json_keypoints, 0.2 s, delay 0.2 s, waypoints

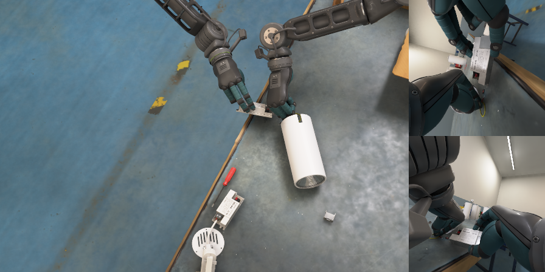R 479 166 43, 35 65 -67, 70 29 65, 34, tips 15 22 124, 23 71 125, 6 71 125, -10 43 56. L 460 283 15, 15 61 -78, -99 5 -15, 0, tips 15 -41 124, 17 -52 125, 6 -44 69, -10 -41 61. Base. Camera 1242 498 1352, -42 -27 -87, -42 90 -8
{"right": {"points": [437.4, 87.9, 123.8, 460.1, 158.3, 25.6, 498.2, 174.2, 60.7], "thumb": [14.9, 22.0, 124.2], "index": [23.4, 71.3, 125.5], "middle": [6.4, 70.9, 124.8], "ring": [-10.0, 43.4, 55.6]}, "left": {"points": [442.4, 209.1, 108.5, 450.1, 283.2, 13.9, 469.8, 282.2, 16.9], "thumb": [14.9, -41.1, 124.1], "index": [16.7, -52.0, 125.3], "middle": [6.2, -43.6, 69.1], "ring": [-10.2, -40.8, 61.5]}, "base": [0.0, 0.0, 0.000]}

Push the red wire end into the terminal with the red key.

{"right": {"points": [437.5, 87.9, 124.0, 465.5, 160.5, 30.7, 492.9, 172.0, 56.0], "thumb": [18.5, 50.1, 115.2], "index": [21.7, 55.8, 121.5], "middle": [6.1, 57.9, 120.7], "ring": [-9.9, 42.8, 55.8]}, "left": {"points": [442.5, 209.0, 108.7, 450.2, 283.1, 14.0, 469.9, 282.1, 17.0], "thumb": [15.8, -45.1, 122.9], "index": [17.4, -48.6, 123.9], "middle": [6.2, -43.6, 68.6], "ring": [-10.1, -41.0, 61.4]}, "base": [0.0, -0.1, 0.000]}
